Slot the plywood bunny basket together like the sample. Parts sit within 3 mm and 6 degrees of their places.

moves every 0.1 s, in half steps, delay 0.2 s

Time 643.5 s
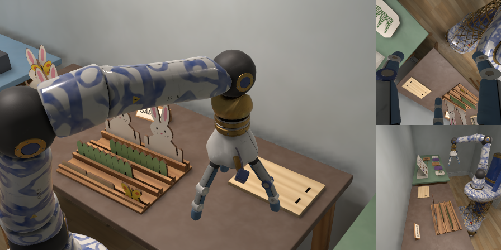C535 R514662425500600501409500541142t500418647i571541647m429541647e440595388

hold
R500494500
R500480500e500482500
R500464500e500464500
R500454500e500456500
R500456500e500458500
R500462500e500458500
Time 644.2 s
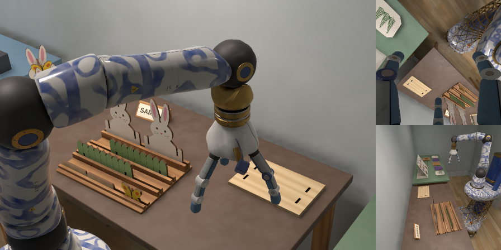C535 R514655425501600501409500541142t500418647i571541647m429541647e440589389

R500478500e502470499
hold
R500500500
hold
hold
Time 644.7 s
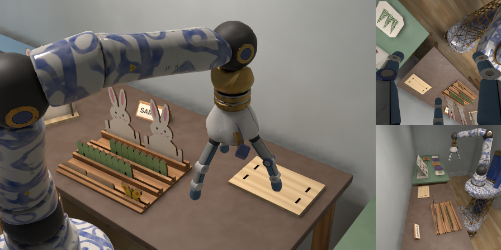C535 R514650425500600501409500541142t500418647i571541647m429541647e440583388

hold
B503498497
B512494488
B523489477
B532484467
B537481462
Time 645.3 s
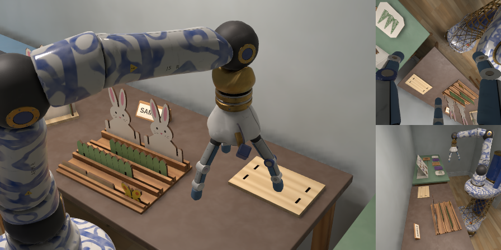C535 R517650424501600501410500544142t500418647i571541647m429541647e444583391

B538481461
B535483465
B527486472
B517491482
hold
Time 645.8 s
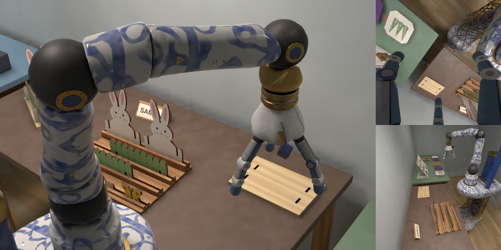C535 R534650424501600501416500554142t500418647i571541647m429541647e456583399

hold
hold
hold
hold
hold
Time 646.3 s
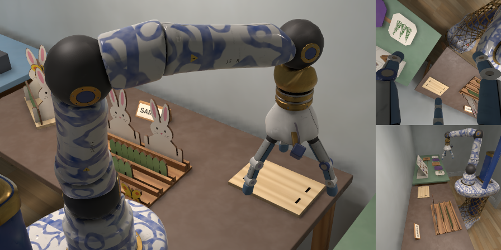C535 R538650423501600501418500557142t500418647i571541647m429541647e460583401

R486504528500510500500t500501500i499500500m501500500
R473510559500522500500t500507500i494497500m506497500
R462514579500532500500t500512500i490494500m510494500
R458516585500536500500t500511500i491494500m509494500
R457516588500538500500t500509499i491495499m509495499
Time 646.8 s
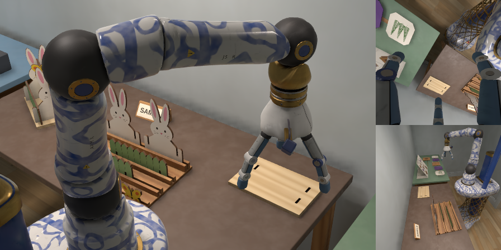C535 R535651431501600500424500565138t500423647i567539647m433539647e457581407

R457516591500538500500t500506500i491495500m509495500
R457516591500538500500t500505500i490495500m510495500
R457516591500540500500t500505500i490494500m510494500
R457516591500540500500t500507500i490494500m510494500
R457514591502538499500t500508500i490494500m510494500
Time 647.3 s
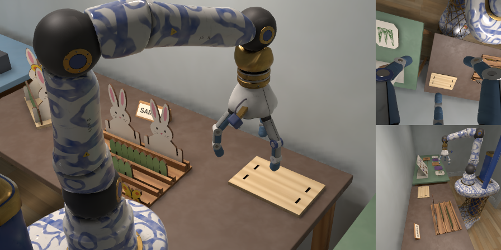C535 R525655453501600499449501586110t500435647i553531647m446531647e454579414

R457514591503538501500t500508500i490494500m510494500
R457516591503538501500t500508500i490494500m510494500
R458516592502538499500t500508500i490494500m510494500
R457514591500538500500t500508500i496497500m504497500
R457514591501538502500t500510500i495497500m505497500
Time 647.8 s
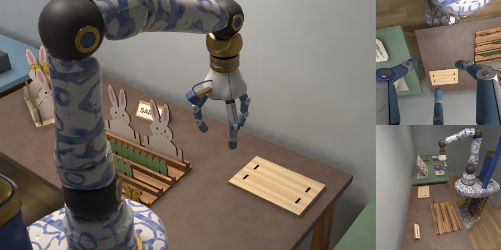C535 R513660477501600498483502598079t500446647i539522647m461522647e454577425

R458516592503538501500t500512500
R458514592502538499500t500503500i494497499m506497499
R457514591502538499500t500514497i480489493m520489493
R457516591502538499500t500504500i500500499m500500499
R458516592503540501500t500510498i493496498m507496498
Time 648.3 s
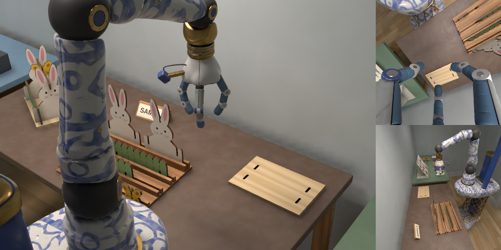C535 R500665504500600498522502598056t500460647i530517646m470517646e453578445

R458516592503538501500t500497501i510506503m490506503
R458516592502536499500e479524573
R456518593502528499500t500496501i507504502m493504502
R455520596502520499500
R456524598
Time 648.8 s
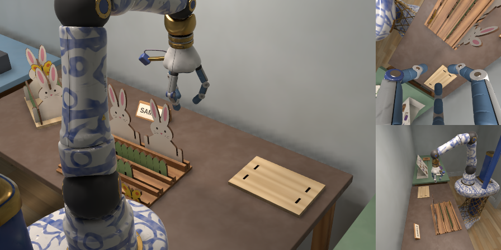C535 R488670528499600498554502584052t500465646i529517646m471517646e449584464

R456528598503502501500
R459530587
R467530571
R479524544
R489516522
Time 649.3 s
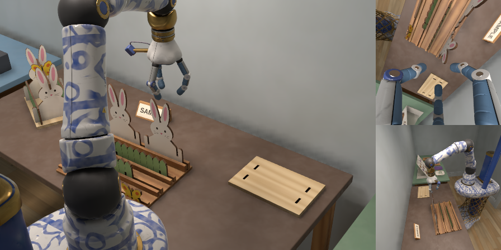C535 R477677551499600497559503580055t500464646i531518647m469518647e446593480

R497508506
R501502502
hold
hold
hold
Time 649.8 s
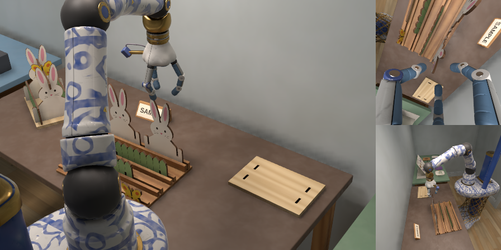C535 R474681557499600499559502581055t500464646i531518647m469518647e446597485

R494516501t500504500i496497500m504497500
R489534504
R490542503502500499500t500504500i496497500m504497500
R496544500t500504500i496498500m504498500
R499544498t500504500i496498500m504498500
R500544500t500504500i496498500m504498500
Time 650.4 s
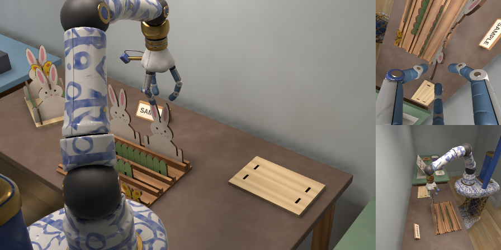C535 R473688558499600499559501581045t500469646i527515647m473515647e445599487

R500544500t500504500i496498500m504498500
R500542500t500504500i496498500m504498500
R500542500t500504500i496498500m504498500
R500544500t500504500i496498500m504498500e495516516
R499540498t500504500i496497500m504498500e494514515
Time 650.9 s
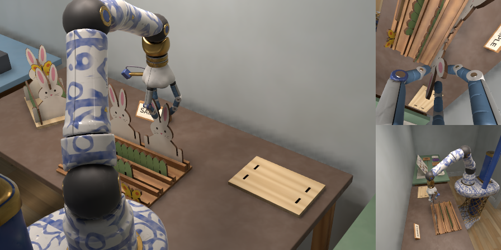C535 R473699558499600499559501581034t500474646i522512647m478512647e445601490

R499532498t500504500i496497500m504497500e497512511
R500518500t500504500i496497500m504497500
Rt500504500i495498500m505497500
Rt500504500i495498500m505498500
Rt500504500i495498500m505498500
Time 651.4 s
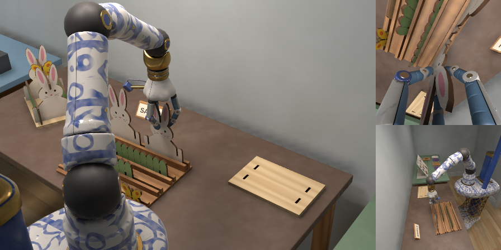C535 R473708558499600499559501581020t500481646i516508647m484509647e444605493

Rt500504501i495497500m505497500
Rt500504501i495497500m505497500
Rt500505500i495497500m505497500
Rt500500499i495497499m501499499
Rt500508496i492494495m508494495
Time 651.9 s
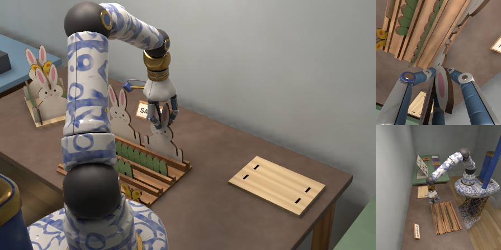C535 R473708558499600499559501581008t500486647i510506647m490506647e444605493

Rt500521488i478486482m523486482
Rt500532479i467480467m534480467
Rt500534476i465479462m536479462
R500496500
R500478500
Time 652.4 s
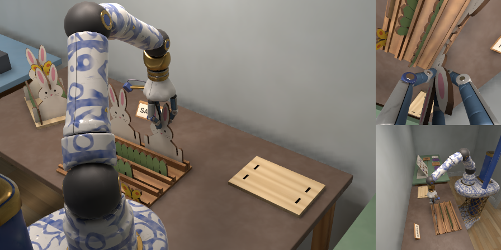C535 R473708558499600499559501581001t500488646i505504646m495504645e444605493

R502458499501498502500t500531477
R512448493501488502500
R525446488500478500500
R542456481500470500500
R553470475498466501500
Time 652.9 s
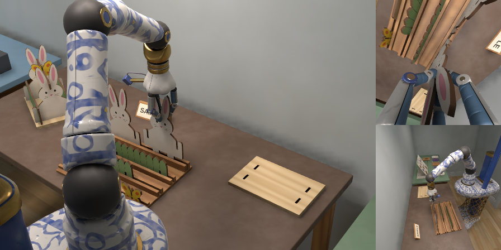C535 R474699557499600500554501584000t500489646i505505646m495505645e446600489

R560480471498464501500
R561486470500462500500
R561490470500462500500
R563492469499464498500
R564494471499464498500
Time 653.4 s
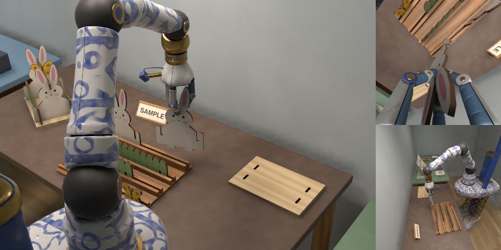C535 R487693551499600499527501596000t500489646i505505646m495505645e453597485

R561494470500464500500
R563496469500462500500
R561498470500462500500
R562498472500464500500e529502495
R563500469500464500500e528504496
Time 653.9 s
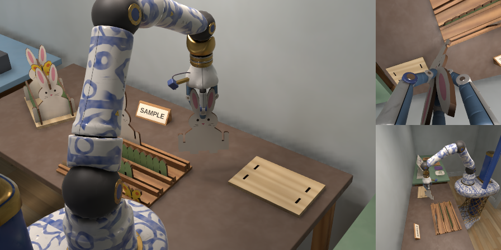C535 R504691542500600499493501600000t500489646i505505646m495505645e462596482

R563502469500464500500
R563500469499464498500
R561500470499462498500
R561500470500462500500
R561502470500464500500
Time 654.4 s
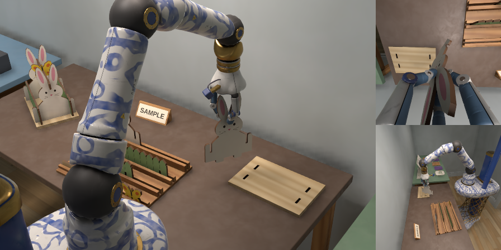C535 R521692534500600499460501592000t500489646i505505646m495505645e471597480

R564504471502464499500
R562504472502464499500
R563502469500466500500
R572504464500476500500
R581506461500488500500
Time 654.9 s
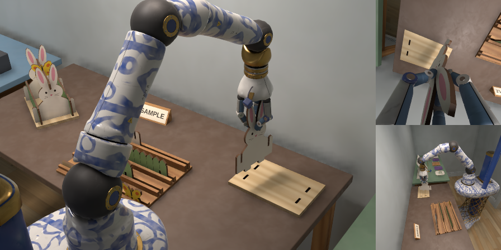C535 R540692526501600499429501570000t500489646i505505646m495505645e484600476

R591510458
R591514458
R581518461
R565520468
R539518480
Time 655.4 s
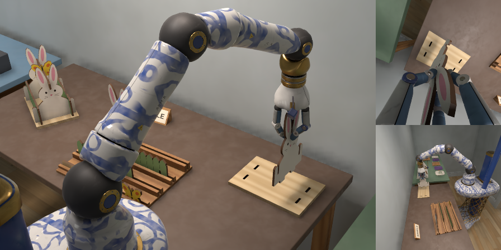C535 R563695515500600499423501564000t500489646i505505646m495505645e498609474

R518514492
R505508497
R500504500i466480464m534480464
hold
hold
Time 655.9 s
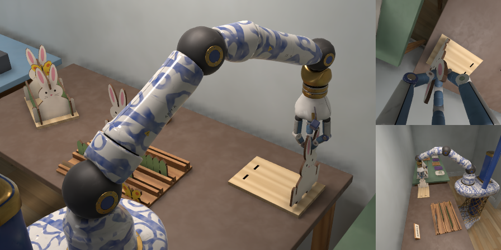C535 R570699511501600499423501564000t500492644i505503645m495503645e502613473

hold
R498502501
hold
hold
hold
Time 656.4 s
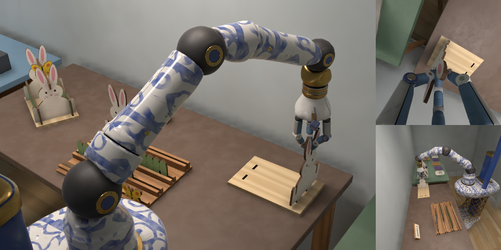C535 R570699511501600499423502564000t500492644i505503645m495503645e502613473

hold
hold
hold
hold
R498490501
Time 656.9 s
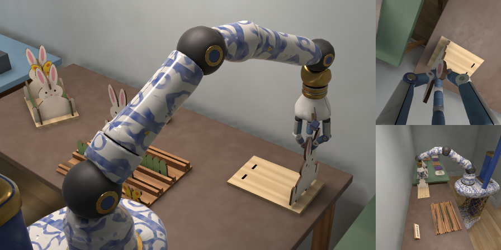C535 R570699511501600499423502564000t500492644i505503645m495503645e502613473

R498480501
R500482500
R500490500
hold
hold
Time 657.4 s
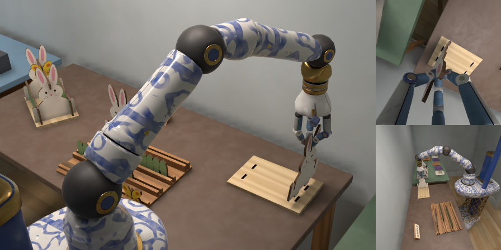C535 R570696512501600499423501564000t500492645i505503645m495503645e501612473

hold
R492500507495496496500
R485502515488494491500
R485502518487494489500
R490502515491494491500e478500526
R497502506e486502517
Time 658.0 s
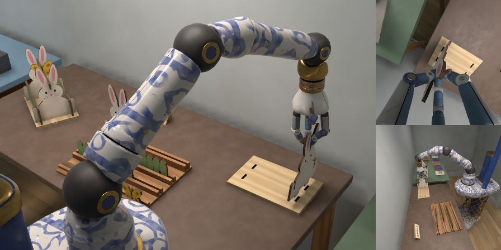C535 R568696513505600494422508562000t500492645i505503645m495503645e498611476

R498502501497500499500e497504506
hold
R500500500
hold
hold
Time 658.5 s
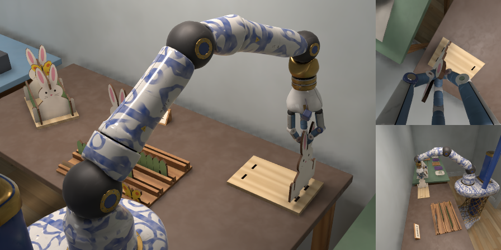C535 R568697515508599491421512560000t500492645i505503645m495503645e497612478

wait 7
R503500501
hold
R502500499
hold
hold
hold
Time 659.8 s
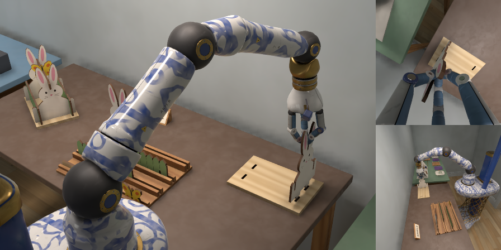C535 R568697515508599491421512560000t500492645i505503645m495503645e497612479

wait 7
R502502499
R501504497
R501508497
R502508499
R500510500
R500512500
R500514500
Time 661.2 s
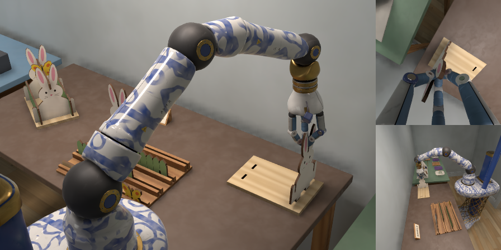C535 R569699514508599491421512560000t500492645i505503645m495503645e497613479

R500514500
R500512500
R500510500
hold
hold
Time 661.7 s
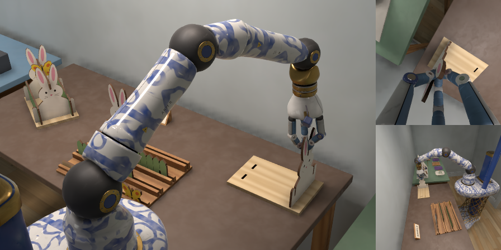C535 R569702514508599491421512560000t500492645i505503645m495503645e498614479

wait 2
Rt500524482i470482469m530482469
R500502500t500508493i487493487m513493488
Rt500487501i511506500m489506500
R499498498t500479502i520512502m480512502
R499482498t500477503
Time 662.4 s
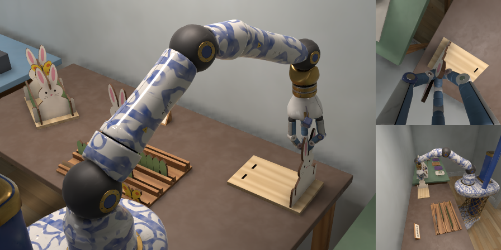C535 R569702514508599491421512560000t500491644i505502644m495502644e498614479

R500464500t500482502
R500438500t500491501
R500416500t500501500
R499408498t500504500
R497414502500502500500t500505500
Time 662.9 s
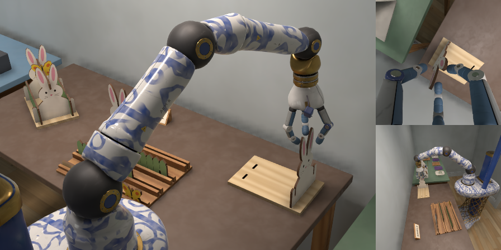C535 R568690514508599491421512560044t500466647i525514646m475514646e496610477

R476436514500512500500
R451458527500524500500
R429478537501532502500
R419486543501536502500
R414492543501536502500
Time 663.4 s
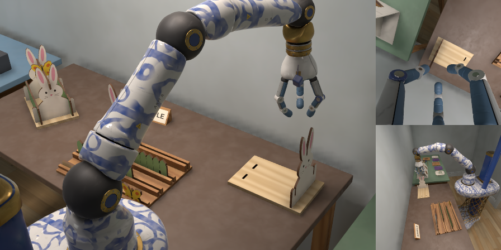C535 R561675518507599490429512569041t500471647i525514646m475514646e492606476

R413494546503536501500
R413496546503538501500
R413498546503538501500e451488516
R412500547504538503500
R411500545503536501500
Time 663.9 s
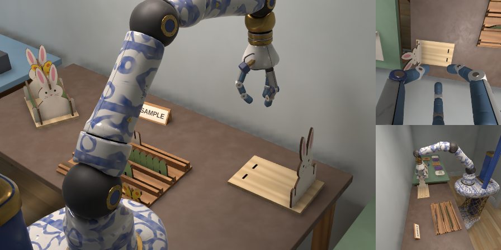C535 R538673530503600491457510590041t500471647i525514646m475514646e480600479

R414500543503536501500
R415500545503538501500
R413502546503538501500
R413502546503538501500
R413502544503538501500
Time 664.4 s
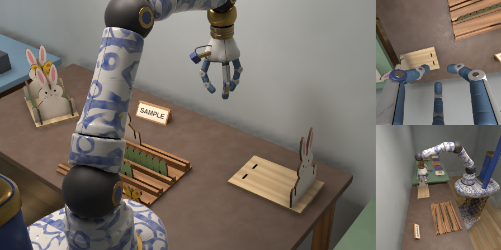C535 R512673544500600493493507600041t500471647i525514646m475514646e465597483

R413502544503536501500
R413502546502536499500
R413502546503538498500
R413502546503538498500e454510516
R413500544502538499500
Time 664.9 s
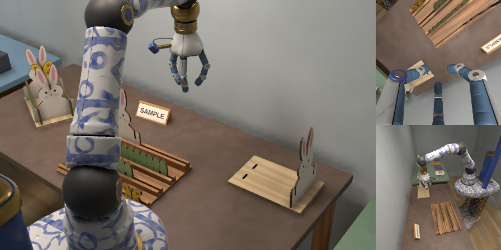C535 R491674555499600495524505597041t500471647i525514646m475514646e457598485

R413502546502538499500
R415504545503536498500
R411506545503526498500
R406506550503514501500
R405510551501506502500
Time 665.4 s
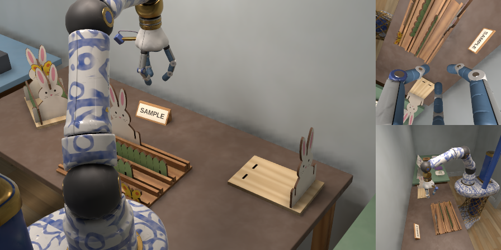C535 R464675569499600498557502582041t500471647i525514646m475514646e444603492

R408514549
R419518543
R433522535
R460520522
R483514510
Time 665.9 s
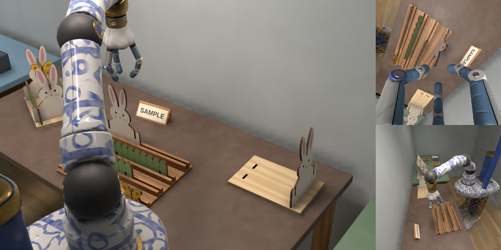C535 R441679581499600498559502581041t500471647i525514646m475514646e437616501

R497506502
R500502500
hold
hold
R503522496t500503500i498499500m502499500
R502544495t500505500i496498500m504498500
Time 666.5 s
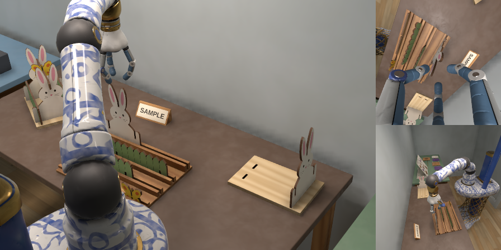C535 R439681582498600498559502581041t500471647i525514646m475514646e436618502

R500552496502500499500t500505500
R499552498t500505500i496498500m504498500
R500554500t500505500i496498500m504498500e489510504
R500556500t500505500i496498500m504498500e490514506
R499554498t500505500i496498500m504498500e492514507
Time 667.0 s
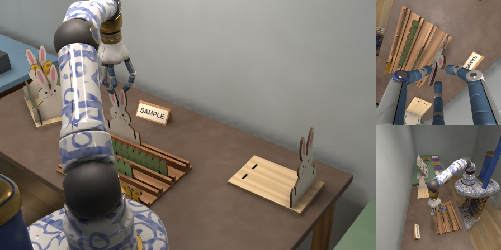C535 R439693581499600499559501581030t500478647i521512647m479512646e434618502

R499552498t500505500i496498500m504498500e495514507
R500546500t500505500i496497500m504498500e497514506
R500536500t500505500i496497500m504497500e498512505
R500518500501500502500t500505500i496497500m504497500e499506503
Rt500505500i495498500m504497500
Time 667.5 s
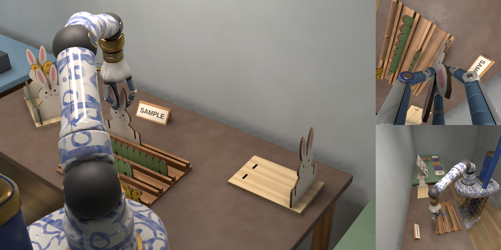C535 R439707581499600499559501581017t500485647i515509647m485509646e433622504

Rt500500499i498499500m504497500
Ri500500499m505497500
Rt500509496i491494495m508495495
Rt500523488i476486483m522487483
Rt500532478i466480469m531480469
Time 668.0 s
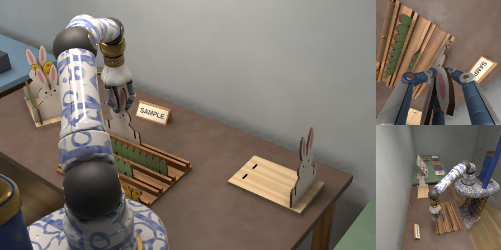C535 R439708582498600499559502581010t500487647i512507646m490506647e433623504

Rt500533475i468479466m532479466
Rt500531477i469479468
Rm531479467
R502496499
R502478499
